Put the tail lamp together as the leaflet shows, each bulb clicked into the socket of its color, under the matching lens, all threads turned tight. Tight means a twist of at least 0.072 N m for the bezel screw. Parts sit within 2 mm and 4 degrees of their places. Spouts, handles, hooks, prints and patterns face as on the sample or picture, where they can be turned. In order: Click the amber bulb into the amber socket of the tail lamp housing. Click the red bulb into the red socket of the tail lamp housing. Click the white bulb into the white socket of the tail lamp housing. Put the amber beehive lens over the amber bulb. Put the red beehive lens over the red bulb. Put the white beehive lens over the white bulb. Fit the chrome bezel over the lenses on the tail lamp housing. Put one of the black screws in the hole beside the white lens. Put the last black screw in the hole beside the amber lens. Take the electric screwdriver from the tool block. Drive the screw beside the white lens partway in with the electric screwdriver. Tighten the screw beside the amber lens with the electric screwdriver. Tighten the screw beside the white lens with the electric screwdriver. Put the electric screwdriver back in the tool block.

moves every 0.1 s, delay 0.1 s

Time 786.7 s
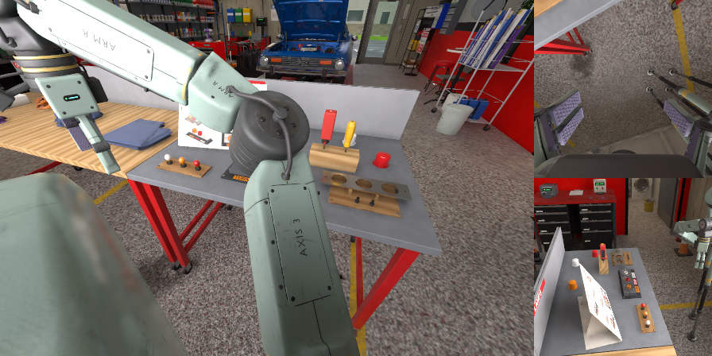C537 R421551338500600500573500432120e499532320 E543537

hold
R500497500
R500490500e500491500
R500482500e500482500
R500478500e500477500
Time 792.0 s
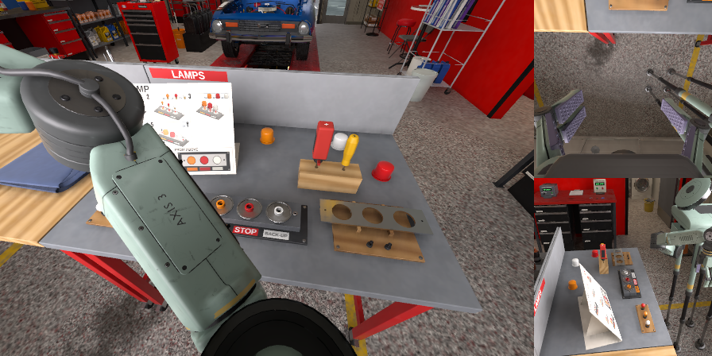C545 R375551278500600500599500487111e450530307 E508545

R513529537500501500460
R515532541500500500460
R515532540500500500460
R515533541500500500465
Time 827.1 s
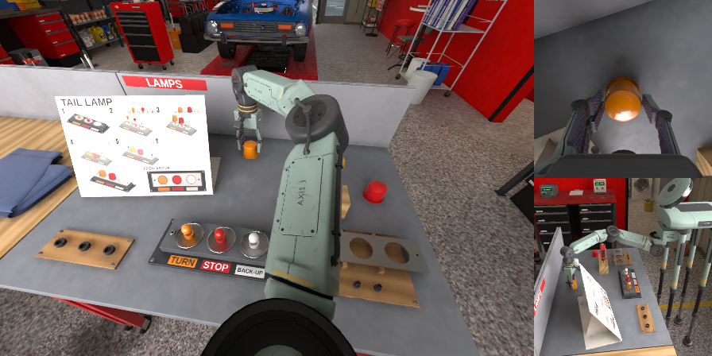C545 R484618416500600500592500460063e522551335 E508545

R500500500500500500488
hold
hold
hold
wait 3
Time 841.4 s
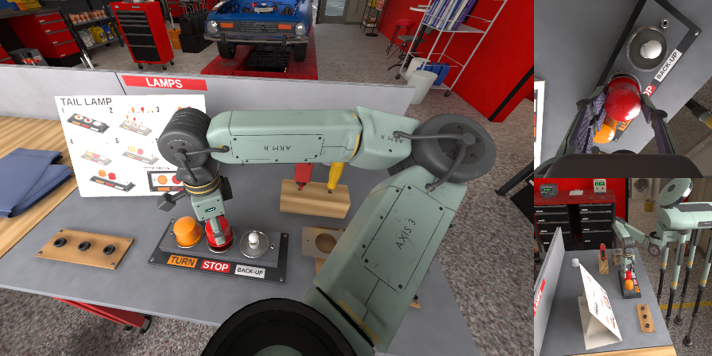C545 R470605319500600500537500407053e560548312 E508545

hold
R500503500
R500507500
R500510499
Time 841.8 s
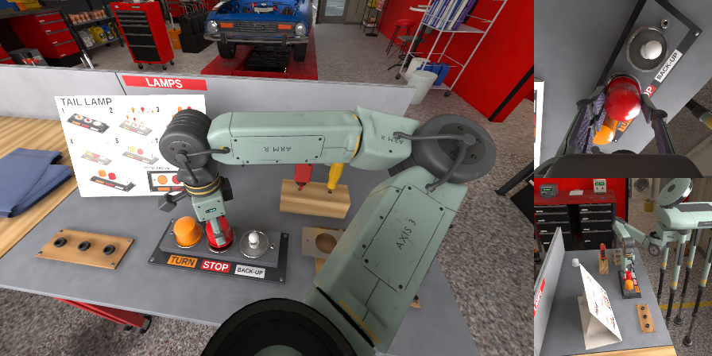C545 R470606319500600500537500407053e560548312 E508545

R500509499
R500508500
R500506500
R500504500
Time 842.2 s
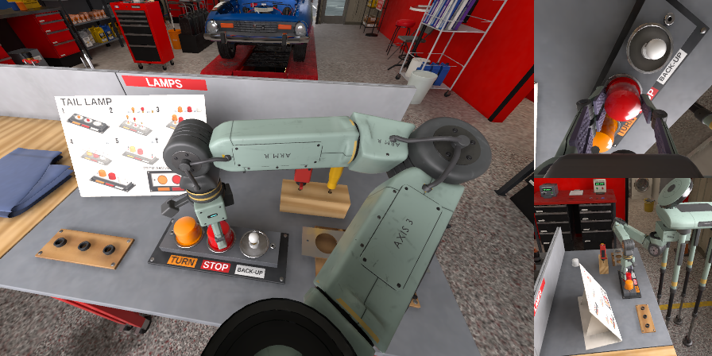C545 R470610318500600500537500407053e561550313 E508545

hold
hold
R500501500500500500510
R500501500500500500509
hold
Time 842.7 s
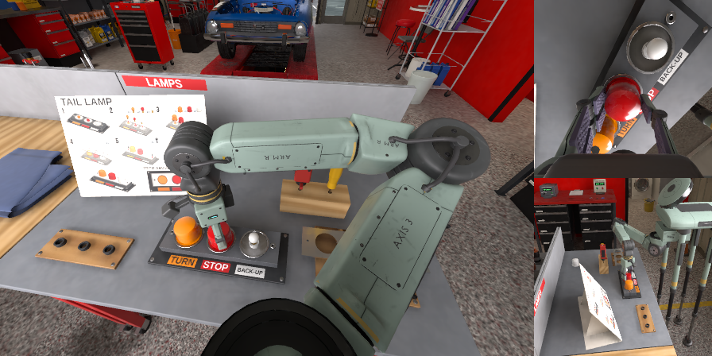C545 R470611318500600500537500407054e561550313 E508545

hold
R500496500
R500490500
R501479502
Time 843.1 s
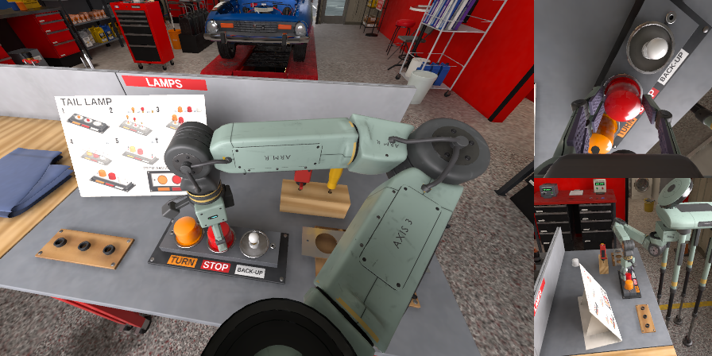C545 R470610318500600500537500407063e561550313 E508545

R503468505
R509467514500500500513
R517477526
R524491537
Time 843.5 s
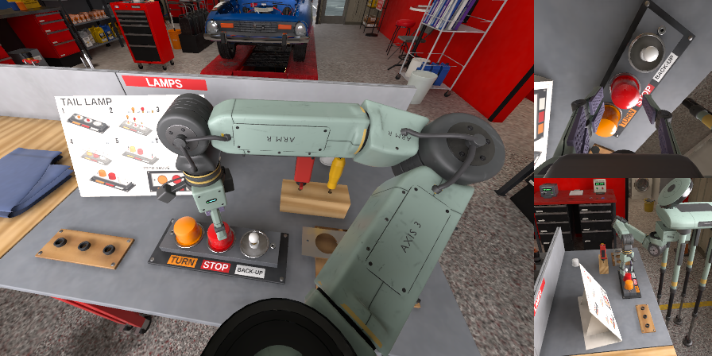C545 R472599321500600500537500407063e562547311 E508545

R529501544
R531506547
R531507547
R532507549
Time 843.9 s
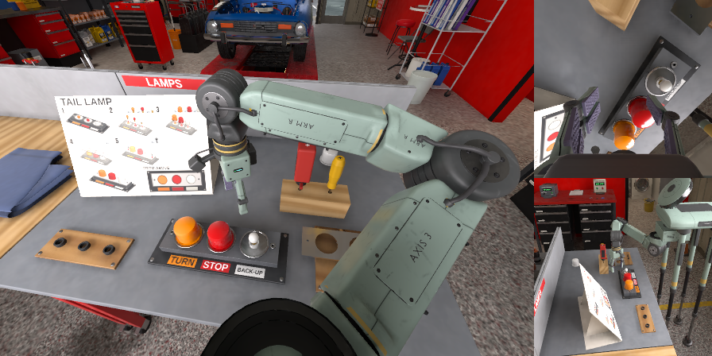C545 R483597338499600499537500407076e567552307 E508545

R532506550
R531504549
R530503550
R532503548e496495503
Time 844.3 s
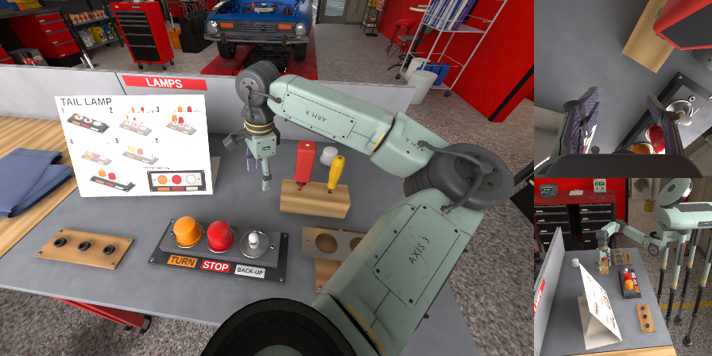C545 R496600359499600499537499407076e569557307 E508545

R535503546e495488501
R539501543e496493502
R542501539e498501503
R546502536
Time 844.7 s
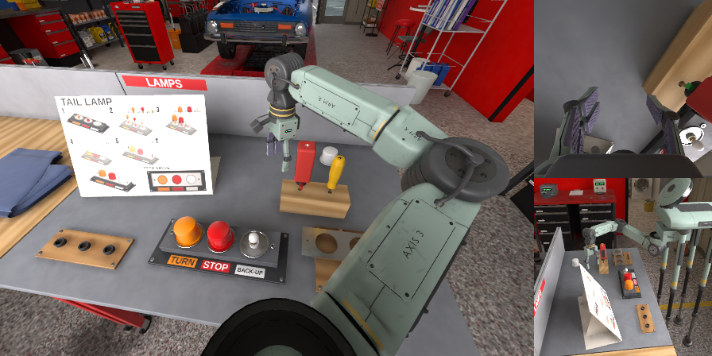C545 R511600378499600499537499407076e567555309 E508545

R549502532
R550501529
R551500528
R552500528
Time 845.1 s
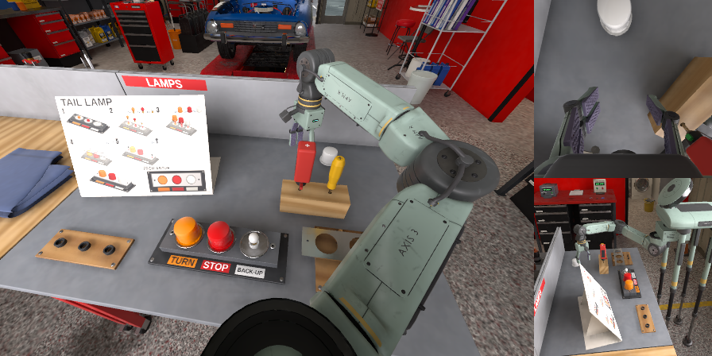C545 R531601391499600499537500407076e567557310 E508545

R552500528
R545504524
R538510520
R525515515
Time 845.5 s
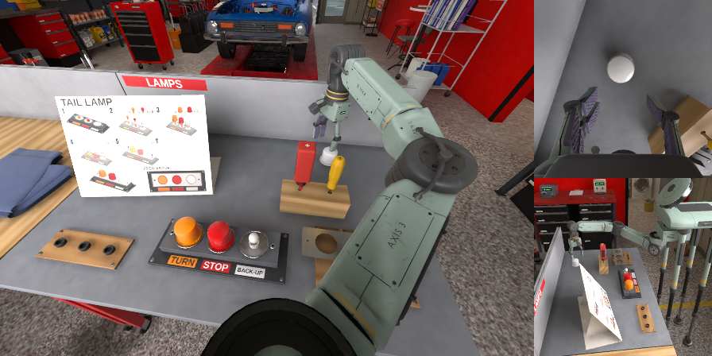C545 R552602402499600499537500407076e563559314 E508545

R512517508
R504513503
hold
hold
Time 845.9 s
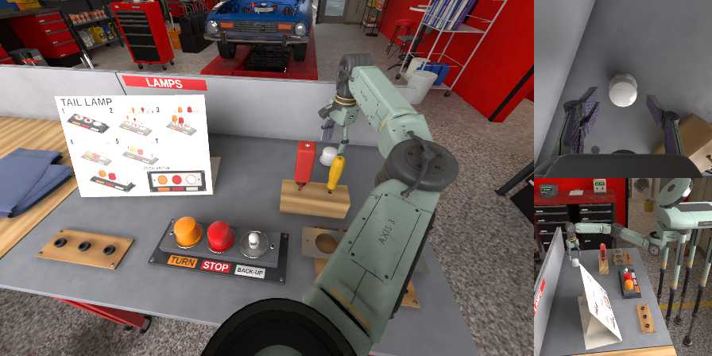C545 R559608406499600500537500407076e561562317 E508545

hold
hold
R500504500500500500487
R499510500
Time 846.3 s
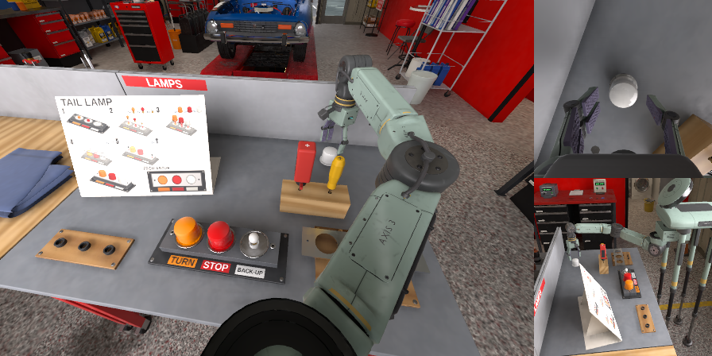C545 R559608406500600500537500407076e562562317 E508545

R499518499
R499522499
R499519499
R499514500
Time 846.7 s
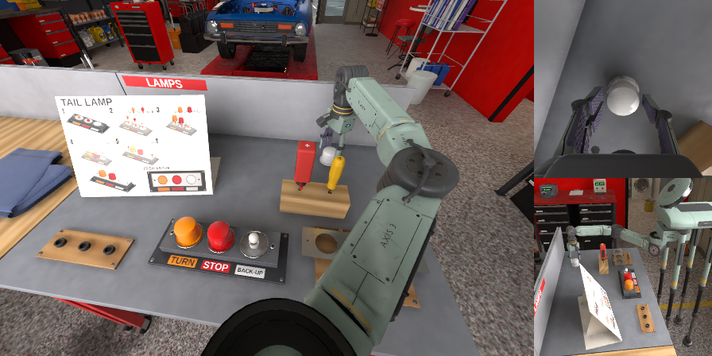C545 R559615405500600500537500407063e563565316 E508545

hold
R500502500
hold
R500500500500500500488
hold
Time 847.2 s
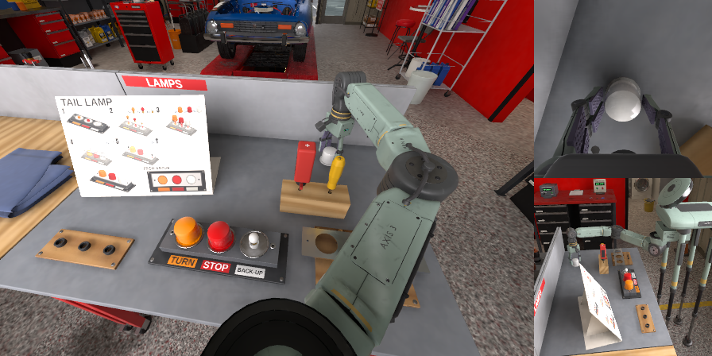C545 R559618405500600500537500407063e564567316 E508545

hold
hold
hold
R500500500500500500495
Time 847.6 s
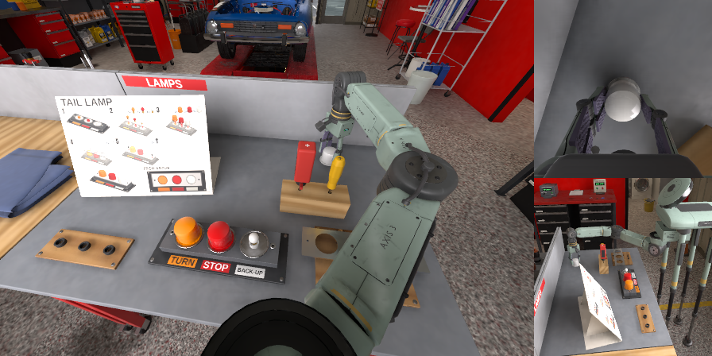C545 R559618405500600500537500407054e564567316 E508545

R500497500
R500493500
R500489500
R500487500
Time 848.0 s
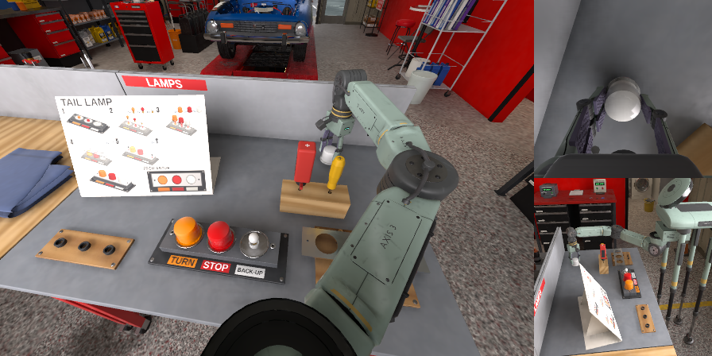C545 R559616405500600500537500407053e564566316 E508545

R500490500
hold
hold
R500500500
hold
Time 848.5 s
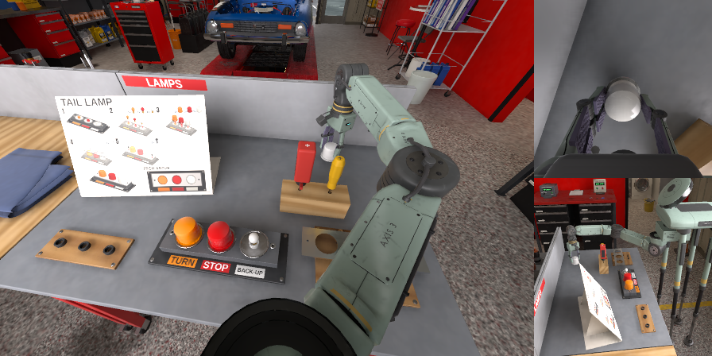C545 R559613405500600500537500407053e563564316 E508545

B495500500
B484501500
B468501499
B454501499
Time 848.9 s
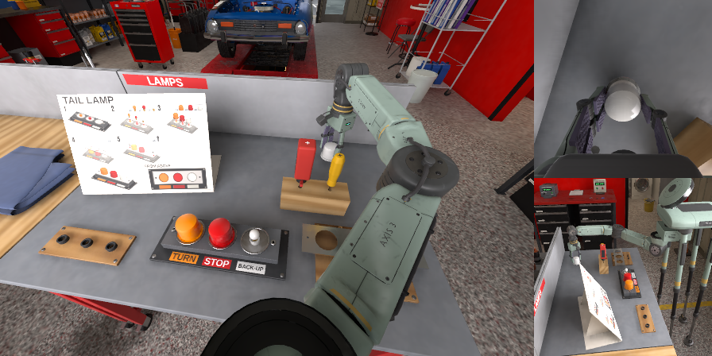C545 R558613405500600499537500407053e563564317 E508545

B446501499
B446501499
B453501499
B465501499
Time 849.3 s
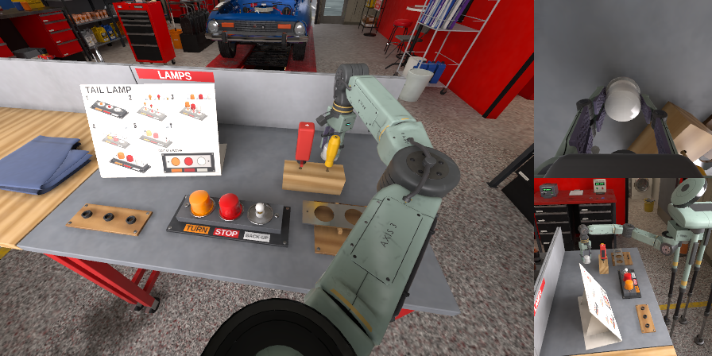C545 R559613405500600500537500407053e563564319 E508545

B483501500
hold
hold
hold
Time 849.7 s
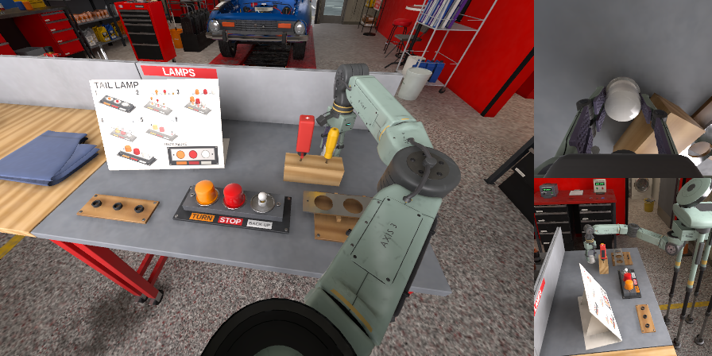C545 R559613405500600500537500407053e563564315 E508545

hold
hold
hold
R496497502
R490493504
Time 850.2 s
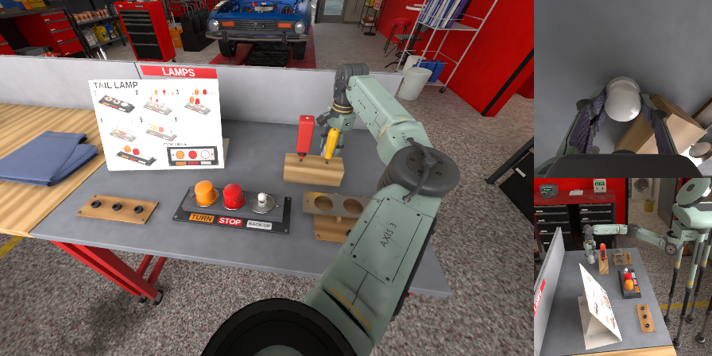C545 R558613405500600500537500407053e563564316 E508545

R478490510
R466488515
R456487519
R451486520
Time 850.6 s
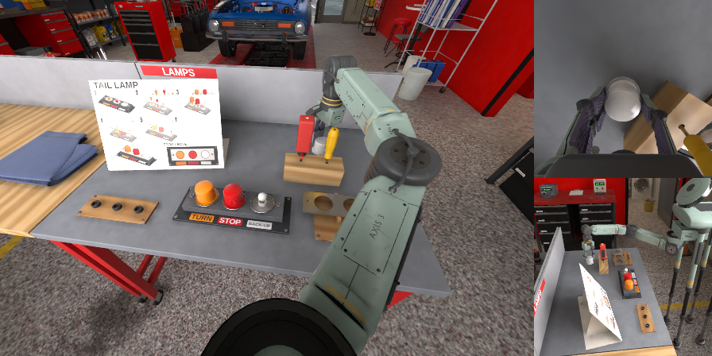C545 R548609410500600500537500407053e558563320 E508545

R449486515
R447485509
R449484495
R452485482
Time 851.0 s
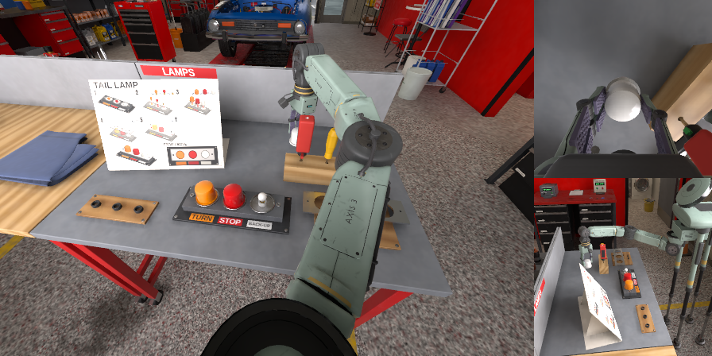C545 R526603416500600500537500407053e545559328 E508545

R457486468
R463488460
R470490454
R474491451
